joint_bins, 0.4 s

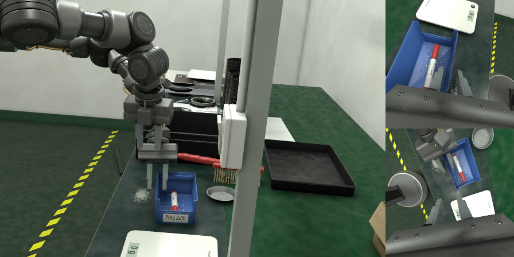R joints 112 6 -122 66 -62 35 71, 643 -94 219, 2 16 -99, 99 -11 0, 33. L joints 89 10 -123 63 -20 27 74, 661 2 57, 8 -63 -77, -100 -7 -4, 30. Torso joints 673. Camera 757 -1116 626, -1 94 -33, 100 3 7

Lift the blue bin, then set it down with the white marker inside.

128 128 128 128 128 128 128 76 154 143 130 153 120 132 137 69 128
